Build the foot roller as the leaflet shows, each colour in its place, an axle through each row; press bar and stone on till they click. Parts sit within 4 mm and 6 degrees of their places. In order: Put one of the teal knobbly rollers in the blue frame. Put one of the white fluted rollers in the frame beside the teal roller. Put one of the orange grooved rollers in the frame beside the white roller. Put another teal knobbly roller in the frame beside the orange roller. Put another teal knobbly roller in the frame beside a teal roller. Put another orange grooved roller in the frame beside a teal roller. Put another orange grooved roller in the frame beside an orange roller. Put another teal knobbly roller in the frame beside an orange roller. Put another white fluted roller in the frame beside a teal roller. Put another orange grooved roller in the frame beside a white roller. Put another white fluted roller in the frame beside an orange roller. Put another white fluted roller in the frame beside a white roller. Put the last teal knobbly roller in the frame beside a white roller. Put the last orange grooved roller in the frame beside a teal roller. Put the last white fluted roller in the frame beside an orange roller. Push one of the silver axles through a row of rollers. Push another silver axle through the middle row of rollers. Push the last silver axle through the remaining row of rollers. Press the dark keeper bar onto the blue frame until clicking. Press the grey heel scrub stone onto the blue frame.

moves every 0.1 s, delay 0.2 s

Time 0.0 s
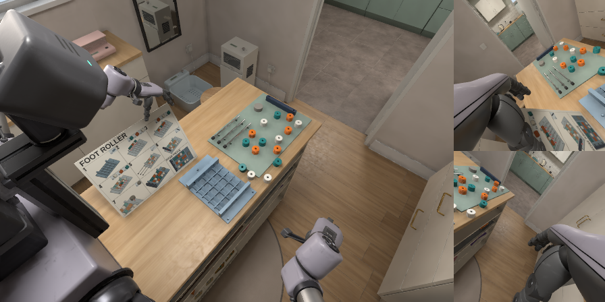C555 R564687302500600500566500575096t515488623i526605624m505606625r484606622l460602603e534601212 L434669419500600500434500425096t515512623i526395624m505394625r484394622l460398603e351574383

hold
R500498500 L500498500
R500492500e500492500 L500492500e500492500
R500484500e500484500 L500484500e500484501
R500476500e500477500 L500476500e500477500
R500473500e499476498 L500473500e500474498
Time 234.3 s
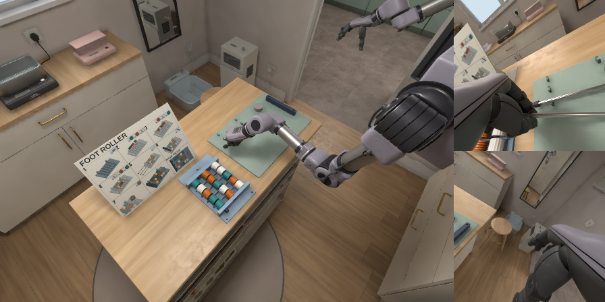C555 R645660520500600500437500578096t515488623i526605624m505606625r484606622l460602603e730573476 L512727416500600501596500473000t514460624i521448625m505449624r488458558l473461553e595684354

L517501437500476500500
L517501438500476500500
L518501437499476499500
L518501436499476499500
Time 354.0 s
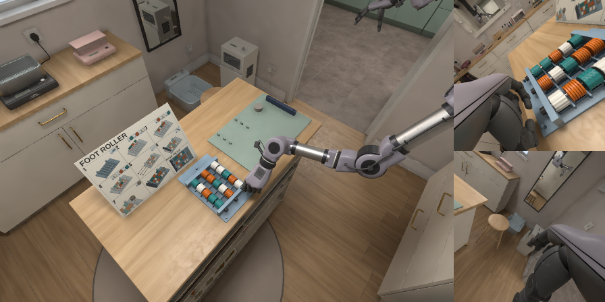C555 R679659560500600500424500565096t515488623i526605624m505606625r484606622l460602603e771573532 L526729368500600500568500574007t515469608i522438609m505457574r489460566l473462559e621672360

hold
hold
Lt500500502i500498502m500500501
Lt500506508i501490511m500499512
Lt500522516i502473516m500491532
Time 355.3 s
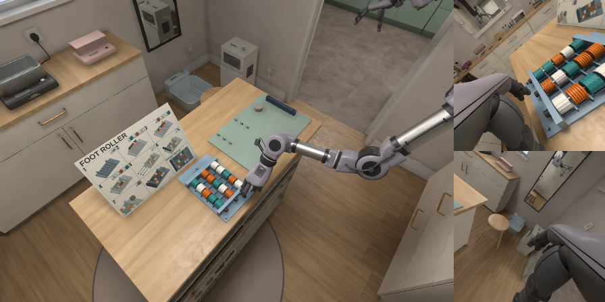C555 R679659560500600500424500565096t515488623i526605624m505606625r484606622l460602603e771573532 L526727368500600500568500574096t515512623i526395625m505394625r489460566l473462559e621672360

L510505516500510491500t500488502i499506501m500508501
L515505524501515487500t500487501i499508500m500511500
L517503526501517486500t500488500i499506499m500511500
L520502530501520485500t500489500i500505498m500511500
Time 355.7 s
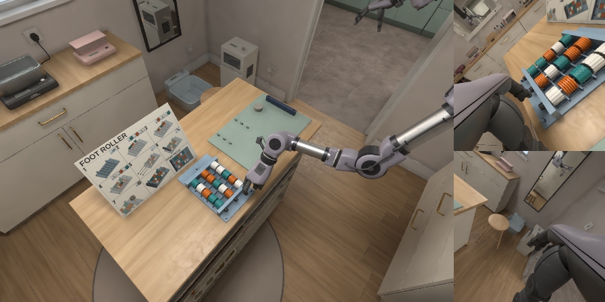C555 R679659560500600500424500565096t515488623i526605624m505606625r484606622l460602603e771573532 L530729374511599500576492565083t515501624i525404627m505402626r489460566l473462559e621672362

L523501534502523484500t500489500i500505499m500510500
L523501536503524484500t500489500i499507500m500510500
L523501535504524484500t500489500i499509500m500511500
L523501536505525485500t500497500i499511500m500511500
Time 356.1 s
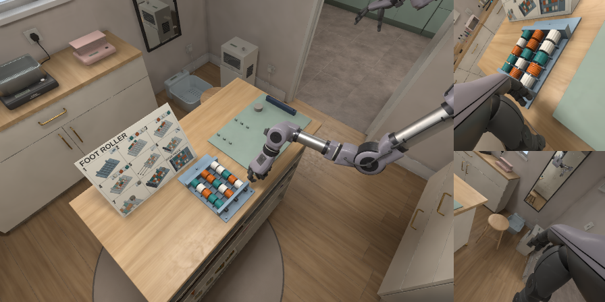C555 R679659560500600500424500565096t515488623i526605624m505606625r484606622l460602603e770573532 L540729387531595495588473538059t515487624i524411625m505415625r489460566l473462559e622674367

L523500535505526486500t500498500i499511500m500505500
L523500536505527488500t500498500i500505500m500504500
L523500536506527489500i500505500
L523501535507527489500i500502500m500503500
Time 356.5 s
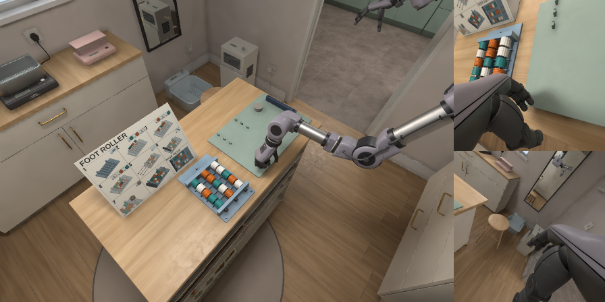C555 R679659560500600500424500565096t515488623i526605624m505606625r484606622l460602603e770573532 L551729403547587485588452497042t515481624i523424625m505425625r489460566l473462559e623674374

L521501534508526490500t501494499i500504499m500504499r500500497l500500498
L522500535509527491500t500499500i500501500m500501500r500500501l500501500
L522501535509527492500m500499500r500500501
L521500535510527494500l500500501
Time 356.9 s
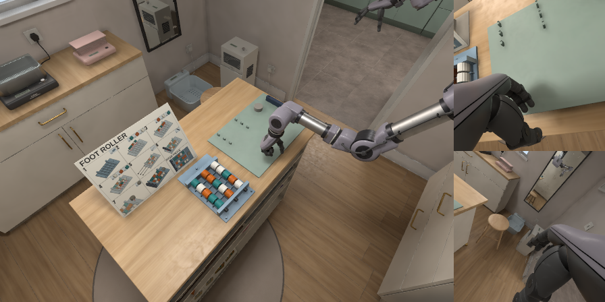C555 R679659560500600500424500565096t515488623i526605624m505606625r484606622l460602603e770573532 L559730416551583476575444465035t515477624i523427625m505429625r489460564l473462558e625674382

L520500534510526495500
L522500534511527495500t500501500
L520500534511527496500
L519499533512526497500
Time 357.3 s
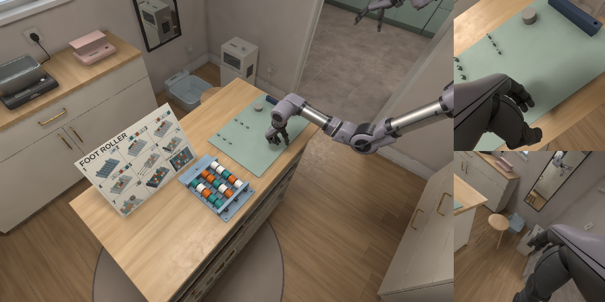C555 R679659560500600500424500565096t515488623i526605624m505606625r484606622l460602603e770573532 L568730430547583469550446432038t515479624i523427625m505427625r489460566l473462559e627674389

L520500534513526497500
L520500534514526498500
L519499533514525499500
L519499533514525500500
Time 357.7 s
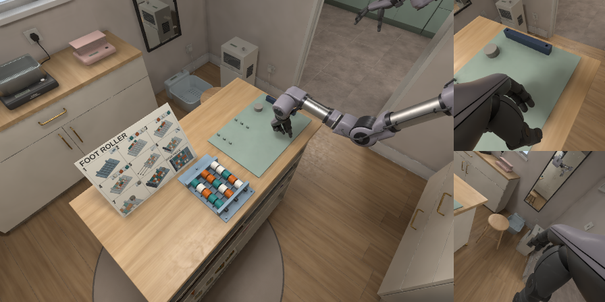C555 R679659560500600500424500565096t515488623i526605624m505606625r484606622l460602603e770573532 L576730444537587468517460410038t515480624i523427625m505427625r489460566l473462559e629673397

L520499535515525501500
L519500534516524501500
L519500533516524501500
L519499534517524502500
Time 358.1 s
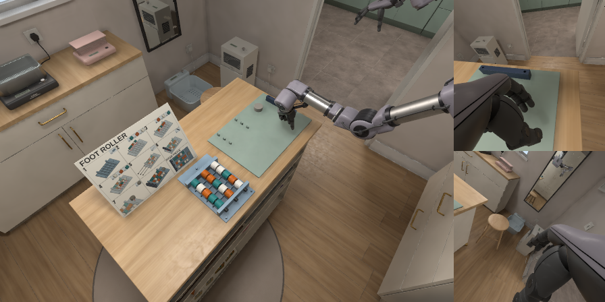C555 R679659560500600500424500565096t515488623i526605624m505606625r484606622l460602603e770573532 L584730460525594477479482404038t515480624i523427625m505427625r489460566l473462559e631671404

L520499533517523503500
L519499531517521503500
L517498530517520503500
L515496526515517503500
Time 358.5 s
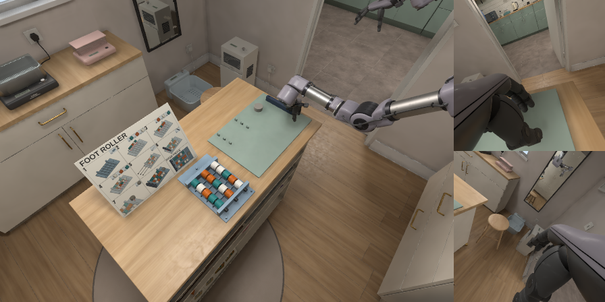C555 R679659560500600500424500565096t515488623i526605624m505606625r484606622l460602603e770573532 L591730472517598491453500412038t515480624i523427625m505427625r489460566l473462559e632668411

L514493523513515503500
L513492520512512503500
L510493516510510502500
L506496509506506501500
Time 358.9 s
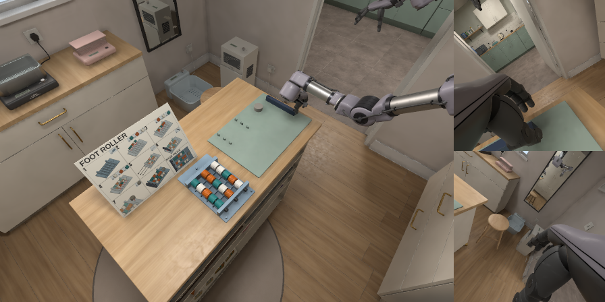C555 R679659560500600500424500565096t515488623i526605624m505606625r484606622l460602603e770573532 L597727483512599508434514426038t515480624i523427625m505427625r489460566l473462559e633666415

hold
hold
hold
B501500500
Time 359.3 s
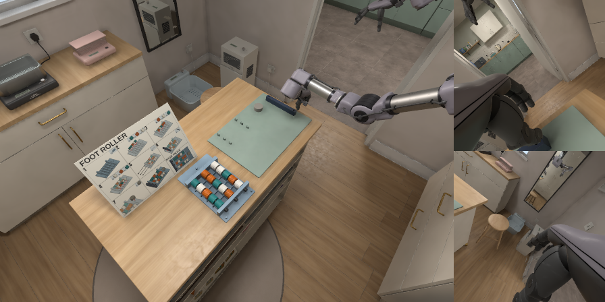C555 R679659560500600500424500565096t515488623i526605624m505606625r484606622l460602603e771573532 L598726486512599512430517431038t515480624i523427625m505427625r489460566l473462559e633665416

B509498502
B523496506
B539493510
B551491513
B556490514
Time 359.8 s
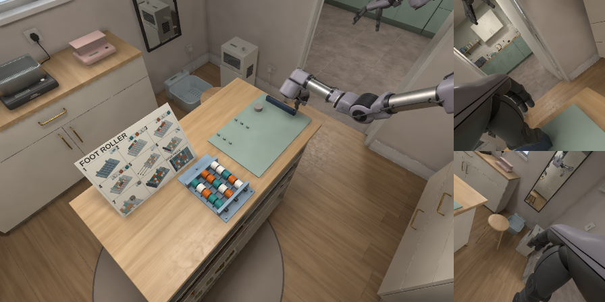C555 R674660564500600500423500564096t515488623i526605624m505606625r484606622l460602603e763573539 L594726489512599512431517430038t515480624i523427625m505427625r489460566l473462559e628665421

B554490514
B548491513
L500500500 B536493510
B519497505
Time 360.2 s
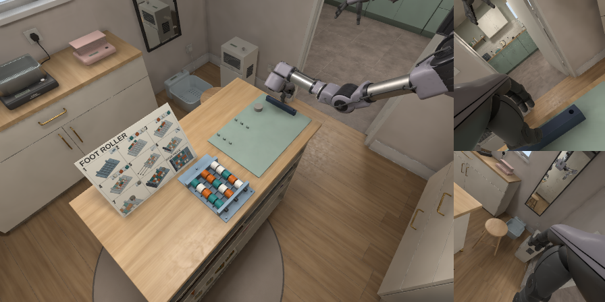C555 R651659582500600500420500561096t515488623i526605624m505606625r484606622l460602603e744573559 L574726503511599513434517427038t515480624i523427625m505427625r489460566l473462559e613665436

hold
hold
hold
hold
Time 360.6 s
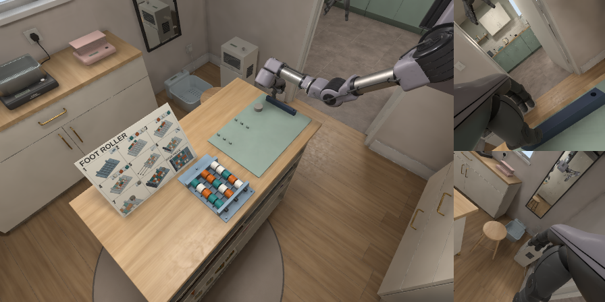C555 R646660585500600500420500560096t515488623i526605624m505606625r484606622l460602603e739573563 L570726506511599513435517426038t515480624i523427625m505427625r489460566l473462559e609665438

hold
L500502500
L500509501
L500518501
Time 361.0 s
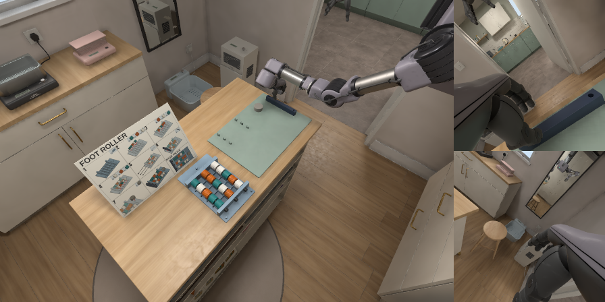C555 R646659585500600500420500560096t515488623i526605624m505606625r484606622l460602603e739573562 L570726506511599513435517426038t515480624i523427625m505427625r489460566l473462559e609665438

L500521501
L500521501
L500518501
L500515500
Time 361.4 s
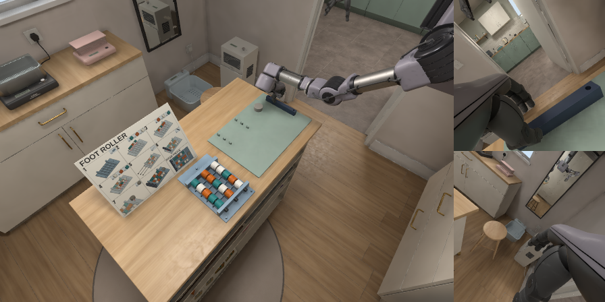C555 R646659585500600500420500560096t515488623i526605624m505606625r484606622l460602603e739573562 L570734506511599513435517426038t515480624i523427625m505427625r489460566l473462559e606662440

L500509500
hold
hold
hold
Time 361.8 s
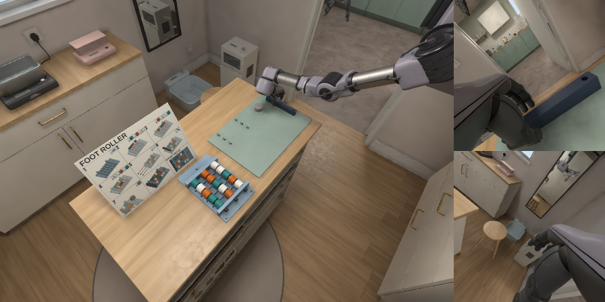C555 R646659585500600500420500560096t515488623i526605624m505606625r484606622l460602603e739573563 L570738506511599513435517426038t515480624i523427625m505427625r489460566l473462559e604660441

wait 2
Lt500496500i500504500m500503500
Lt500493500i499507500m500507500
Lt500490500i499510500m500510500
Lt500489500i499508500m500511500
Lt500496500i499506500m500505500
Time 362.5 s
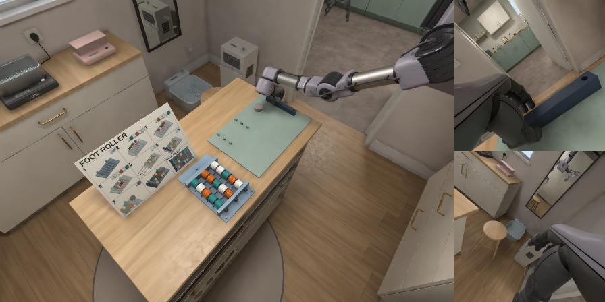C555 R646659585500600500420500560096t515488623i526605624m505606625r484606622l460602603e739573563 L570738506511599513435517426028t515475624i522432626m505431625r489460566l473462559e604660441

Lt500501500i500502500m500501500
Lt501492497i500505498m500504498r500500499l500500499
Lt502482494i499508497m500508496r500500497l500500497
Lt503476491i499511496m500511495
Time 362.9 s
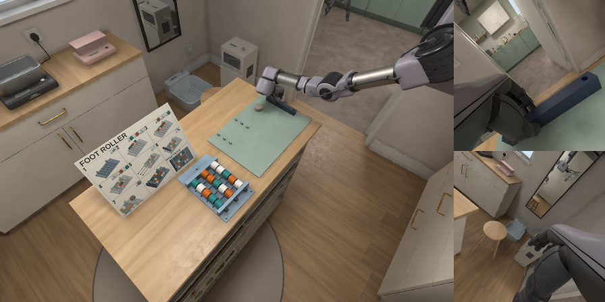C555 R646659585500600500420500560096t515488623i526605624m505606625r484606622l460602603e739573563 L570738506511599513435517426018t515470624i522438625m505438625r489460566l473462559e604660441

Lr500500497l500500497
Li499512496r500500497l500500498
Lt502478492m500511495l500500498
Lr500500497l500500498
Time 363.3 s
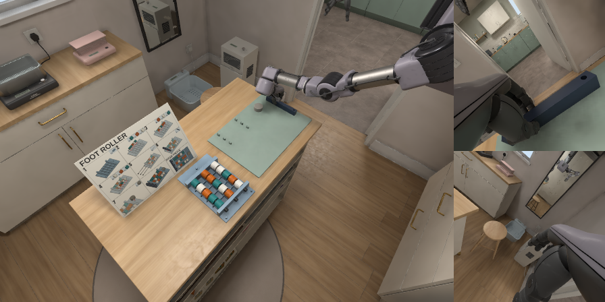C555 R646659585500600500420500560096t515488623i526605624m505606625r484606622l460602603e739573563 L570738506511599513435517426015t515468624i522438625m505438625r489460561l473462555e604660441

hold
Lr500499497l500499498
L500497500
L500491500
L497486494500498499500r500499498l500499499
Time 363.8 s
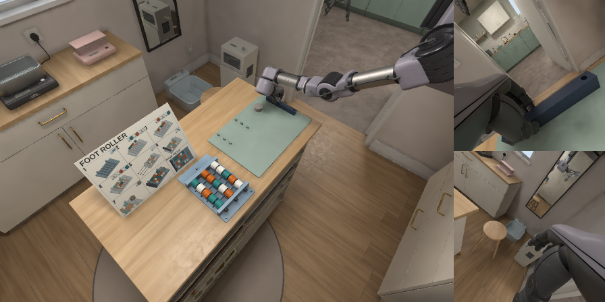C555 R646659585500600500420500560096t515488623i526605624m505606625r484606622l460602603e739573562 L570738506511599513435517426015t515468624i522439625m505438625r488459558l473462553e604660441

L493482484500495499500
L489479472500491500500
L487476465500489500500m500511496r500499500l500499499
L484476457499487499500
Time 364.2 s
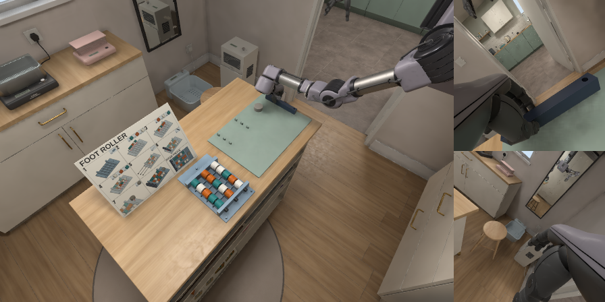C555 R646659585500600500420500560096t515488623i526605624m505606625r484606622l460602603e739573562 L568731500510599514440517422015t515468624i522439625m505438625r488458556l472461552e610668434

L480478449499485499500
L478484442499484499500
L477492440500484499500
L476497440500483499500
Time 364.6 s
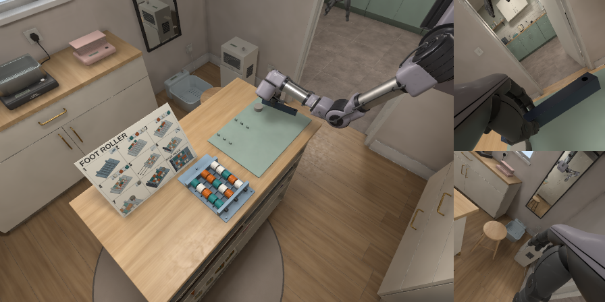C555 R646659585500600500420500560096t515488623i526605624m505606625r484606622l460602603e739573562 L560722480508599515457516411015t515468624i522439625m505439625r488457556l472460551e613677414

L476499438500483499500
L477500440500484499500
L476501440499484500500
L476501438499483500500
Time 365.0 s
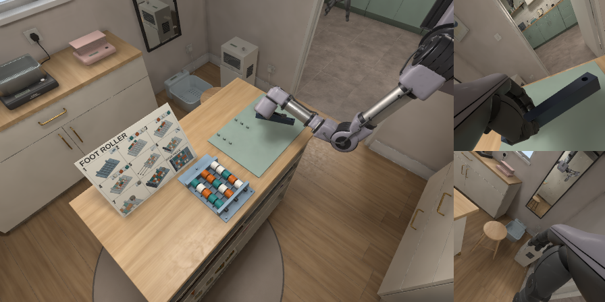C555 R646659585500600500420500560096t515488623i526605624m505606625r484606622l460602603e739573562 L550721456505599516479517404015t515468624i522439625m505439625r488457556l472460551e610677386

L477500440500484500500
L477500440500484499500
L476500439500483500500
L476500440499483500500
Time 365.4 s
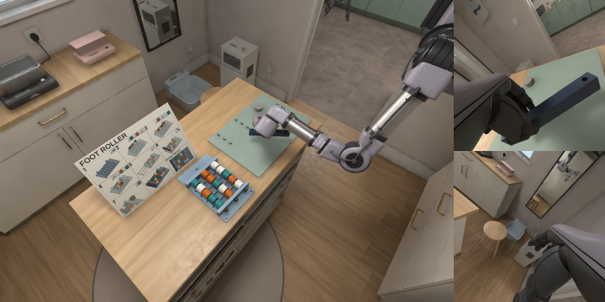C555 R646659585500600500420500560096t515488623i526605624m505606625r484606622l460602603e739573562 L541721430502599516503516401015t515468624i522439625m505439625r488457556l472460551e608668360

L476501439499484500500
L476500440500484500500
L476500440500484500500
L476501439499483500500
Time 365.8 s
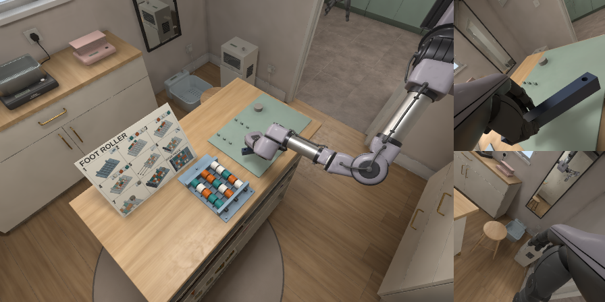C555 R646659585500600500420500560096t515488623i526605624m505606625r484606622l460602603e739573562 L531721405498599515526515405015t515468624i522439625m505439625r488457556l472460551e605652341

L476500440499483500500
L477501441499484499500
L477502440499484499500
L478504443499484500500
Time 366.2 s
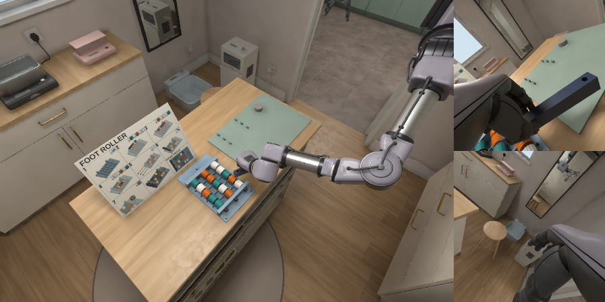C555 R646659585500600500420500560096t515488623i526605624m505606625r484606622l460602603e739573562 L521721380495599513548514413015t515468624i522439625m505439625r488457556l472460551e601639333

L479507446499485500500
L481510452499487500500
L484514459499488500500
L488518469499491500500
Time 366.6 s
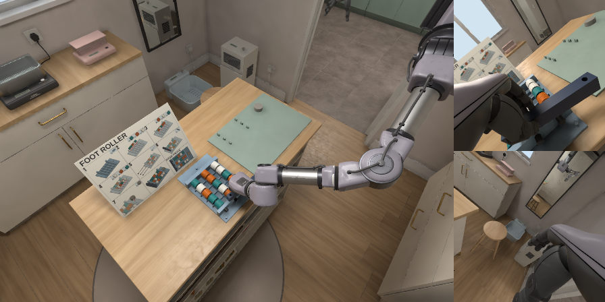C555 R646659585500600500420500560096t515488623i526605624m505606625r484606622l460602603e739573563 L512724358493599512565513425015t515468624i522439625m505439625r488457556l472460551e599638334

L492522481500494500500
L496520492
L500511498499499500500
hold
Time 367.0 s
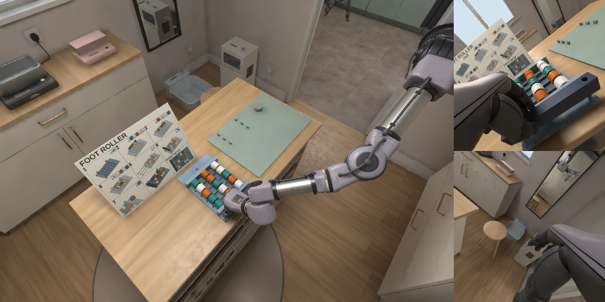C555 R646659585500600500420500560096t515488623i526605624m505606625r484606622l460602603e739573563 L509732349492599511572514432015t515468624i522439625m505439625r488457556l472460551e594645343

hold
hold
L499501502500498501500
L499503502500497501500
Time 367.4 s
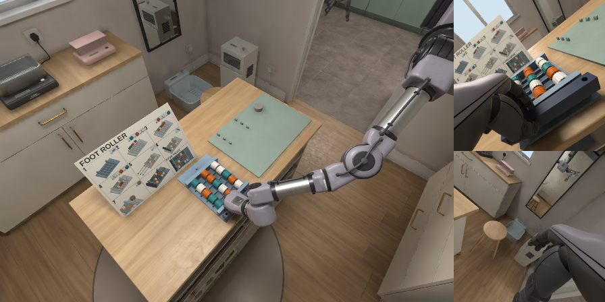C555 R646659585500600500420500560096t515488623i526605624m505606625r484606622l460602603e739573563 L509733348492599510572513432015t515468624i522439625m505439625r488457556l472460551e594646344

L500505502
L499505500
L499504501
L499503501501500500500
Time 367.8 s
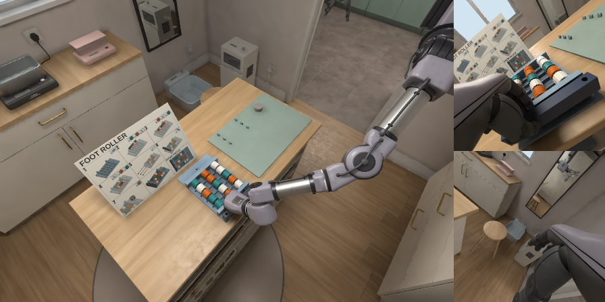C555 R646659585500600500420500560096t515488623i526605624m505606625r484606622l460602603e739573563 L508734349491599510574513434015t515468624i522439625m505439625r488457556l472460551e595647344

L500503500
hold
L500501500
hold
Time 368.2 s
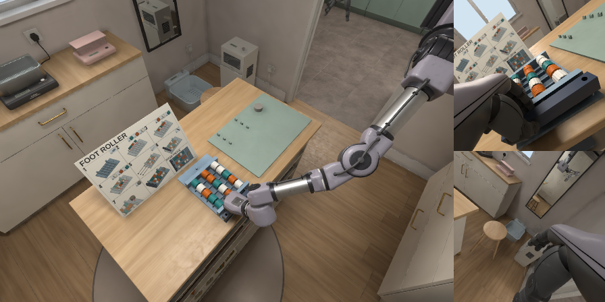C555 R646659585500600500420500560096t515488623i526605624m505606625r484606622l460602603e739573563 L508735349491599511574514434015t515468624i522439625m505439625r488457556l472460551e593648346

hold
Lt503483494i499508497m500508496
Lt501494499i500503499m500503499
Lt500501500i500499500m500499500
hold
Li500499500m500498500
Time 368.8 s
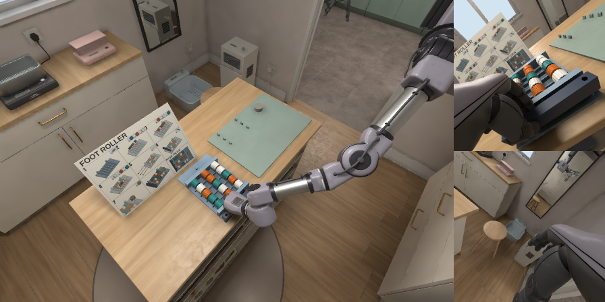C555 R646660585500600500420500560096t515488623i526605624m505606625r484606622l460602603e739573563 L508735349491599511574514434017t515471624i522439625m505439625r488457556l472460551e593648346

Lt500499499i500499500
Lt500501499i500497500m500495500
Lt500503500i500496500m500493501
Lt500503500m500493501
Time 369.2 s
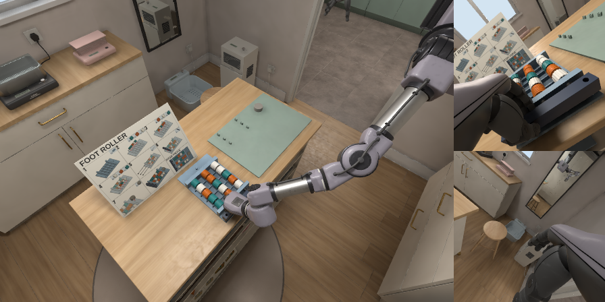C555 R646660585500600500420500560096t515488623i526605624m505606625r484606622l460602603e739573563 L508736349491599511574514434020t515472624i522437625m505438624r488457556l472460551e593648346

Lt500502500i500498500m500492502
Li500498500
Lt500499500m500492502
L499498501m500492503
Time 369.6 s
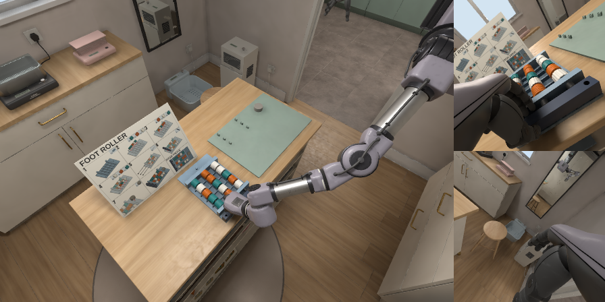C555 R646660585500600500420500560096t515488623i526605624m505606625r484606622l460602603e739573563 L508736349491599511574514434025t514475624i522434625m505436624r488457556l472460551e593648346

L499494501
L499491501
L499489501
L500489500m500501500r500501502l500501502
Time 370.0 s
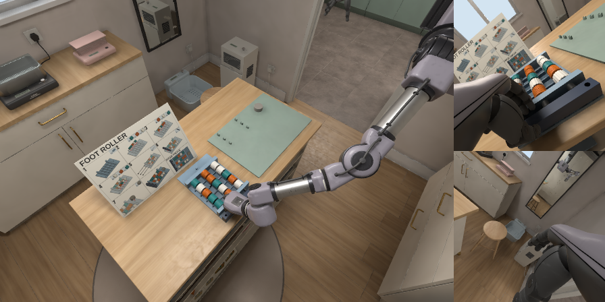C555 R646659585500600500420500560096t515488623i526605624m505606625r484606622l460602603e739573562 L508733349491599511574514434028t515474624i522433625m505429626r488457556l472460551e595646344

Lm500504499r500501505l500501504
L501497500t500501501r500503506l501502505
Lr500502506l500502505
Lr500501505l500501504
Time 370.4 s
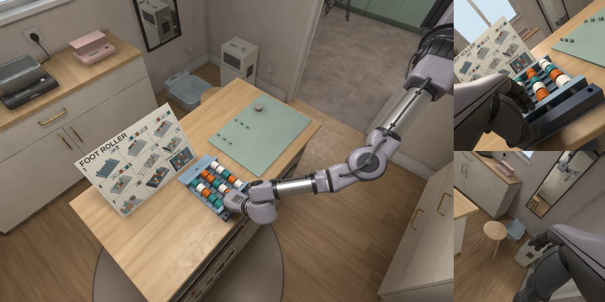C555 R646659585500600500420500560096t515488623i526605624m505606625r484606622l460602603e739573563 L508730349491599511574514434027t515474624i522433625m505431626r488459561l473461555e596644341

Ll500500503
hold
Lt501495500i500502501m500504500r500500501
Lt501493500i500503501m500506500
Li500504500
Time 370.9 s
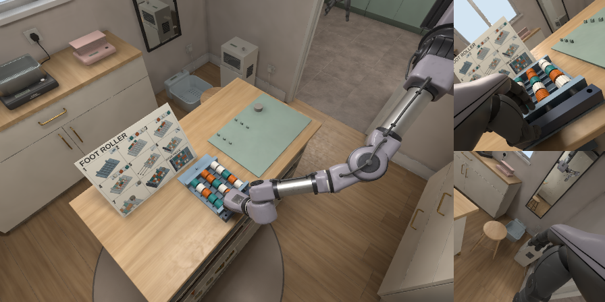C555 R646659585500600500420500560096t515488623i526605624m505606625r484606622l460602603e739573562 L508730349491599511574514434027t515474625i522433625m505432626r489460566l473462559e596644340

Lt500494500i499507500m500506500
Lt500495500i499506500m500506500
Lt500495500i499506500m500506500
Lt500494500i499507500m500506500
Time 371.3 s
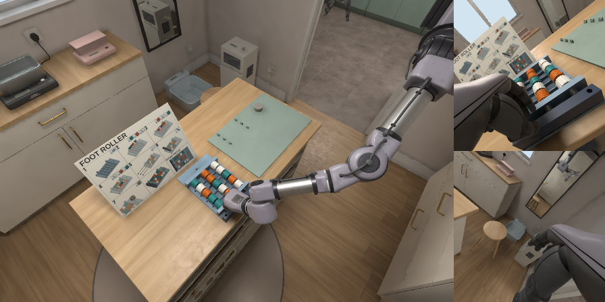C555 R646659585500600500420500560096t515488623i526605624m505606625r484606622l460602603e739573563 L508730349491599511574514434013t515467625i522439626m505439626r489460566l473462559e596644340

Lt500494500i499507500m500506500
Lt500494499i499506499m500506499
Lt501488496i499508497m500507497r500500499
Lt503474488i499515494m500512493r500500497l500500498
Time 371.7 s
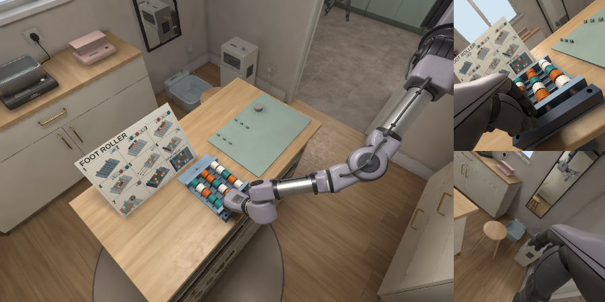C555 R646659585500600500420500560096t515488623i526605624m505606625r484606622l460602603e739573563 L508730349491599511574514434000t515460625i521447626m505447626r489460566l473462559e596644340

Lt504470485i499517493m500513492
Lt503479491i499513495m500508496r500500497l500500497
Lt502489496i499508497m500503499r500500497
Lt500499499i500503499m500499501r500500497l500500498
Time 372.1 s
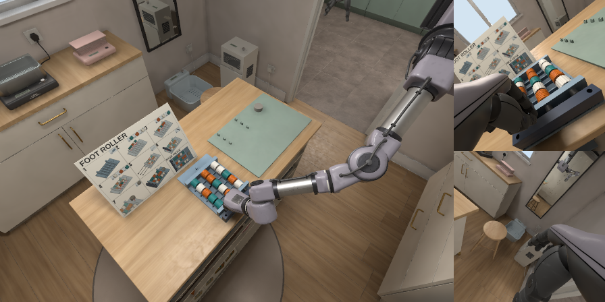C555 R646659585500600500420500560096t515488623i526605624m505606625r484606622l460602603e739573563 L508730349491599511574514434000t515455623i521448626m505452624r489460563l473462557e596644340

Lt500500499i500502499m500498501r500500497l500500498
Lr500499498
Lt500497499l500499499
Lt500497499m500501500r500499501
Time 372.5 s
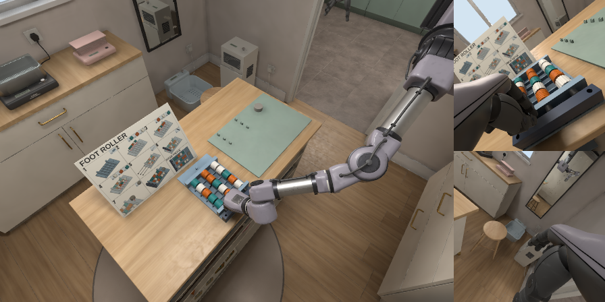C555 R646659585500600500420500560096t515488623i526605624m505606625r484606622l460602603e739573563 L508730349491599511574514434000t515458623i521448626m505450625r488459559l473462554e596644340

hold
L502501503499500499500
L505501508497500497500l500500501
L508502512495500496500
L510502514495500495500
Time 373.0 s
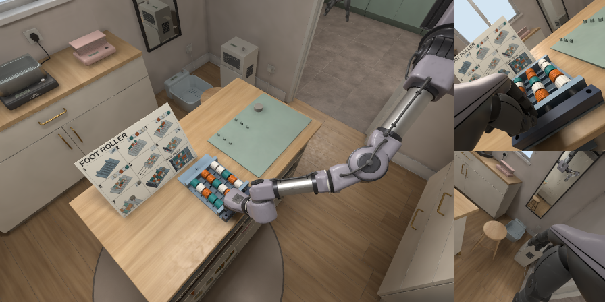C555 R646659585500600500420500560096t515488623i526605624m505606625r484606622l460602603e739573563 L509731350493599509574511434000t515458624i521448626m505450625r488459560l473461554e597644339

L508505512495500496500
L505508508495500496500
L502508504i500503499
hold
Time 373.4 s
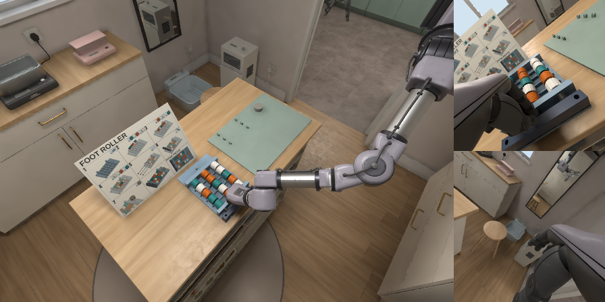C555 R646659585500600500420500560096t515488623i526605624m505606625r484606622l460602603e739573563 L512733355499600501575502433000t515458624i521448626m505450625r488459560l473461555e601646338

L500501500499500500500
hold
hold
hold
